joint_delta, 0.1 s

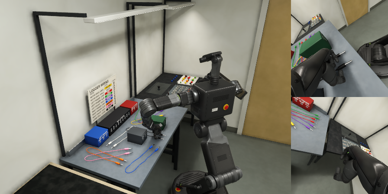R joints 41 50 -24 122 57 -91 24, 440 -239 1054, 0 0 -100, 94 34 0, 17, tips 17 25 106, 17 69 108, 6 44 75, -10 40 66, -22 39 60. L joints 63 102 -117 119 130 -23 -80, 167 360 830, -13 -11 -99, -62 78 0, 16, tips 17 -25 106, 17 -69 108, 6 -43 74, -10 -40 66, -21 -39 59. Torso joints 356. Base. Camera -1244 1079 1947, 83 -36 -43, -40 -92 -1

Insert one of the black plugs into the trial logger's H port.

R500500500500500500500501t500500500i500500500m500500500l500500499 L502496495496506502494501t500500500i500500500m500500500r500500500l500500501 B500500500
